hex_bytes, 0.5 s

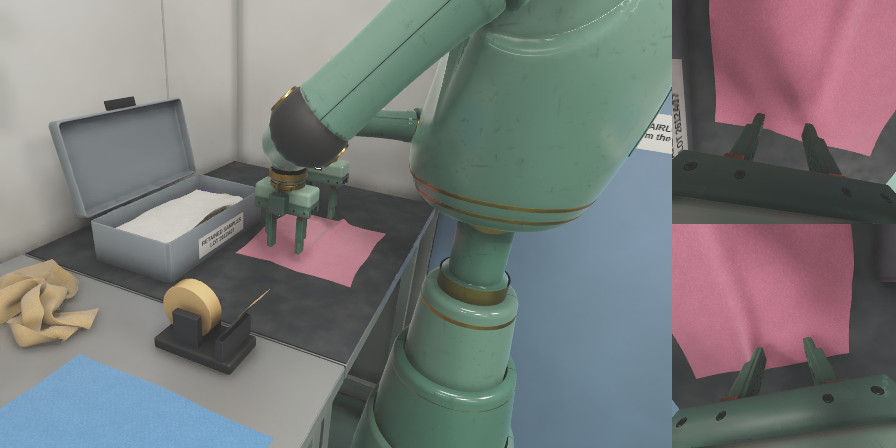R -3 418 967, 0 100 -1, -94 0 35, 48. L -63 420 798, 0 100 0, 93 0 -36, 48. Base. Camera 455, 4 42 91, 100 -9 0

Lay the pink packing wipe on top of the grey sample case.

8026CF85C80080080090080E8F58618098017E38F4800800800
